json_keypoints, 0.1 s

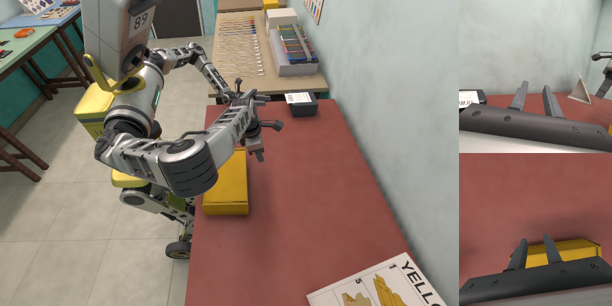R 441 -130 143, 26 0 -97, 0 -100 0, 32. L 502 160 147, 74 -60 30, -62 -78 -3, 30. Base. Camera 353 -604 731, -2 64 -77, 100 -4 -7
{"right": {"points": [409.4, -129.9, 259.3, 440.6, -103.7, 143.5, 440.5, -155.6, 143.3]}, "left": {"points": [413.2, 231.9, 110.9, 486.2, 140.0, 146.4, 517.6, 179.3, 148.0]}, "base": [0.0, 0.0, 0.000]}

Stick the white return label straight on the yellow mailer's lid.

{"left": {"points": [407.5, 232.9, 114.8, 491.7, 153.5, 155.2, 519.7, 194.1, 145.4]}, "base": [-0.2, 0.0, 0.000]}
